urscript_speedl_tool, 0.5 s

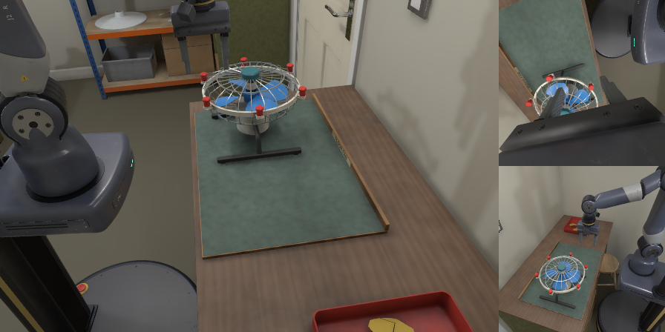R -106 342 756, 0 100 1, -99 0 -14, 69. Base. Camera 1465, -3 64 77, 100 4 0

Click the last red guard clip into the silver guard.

halt
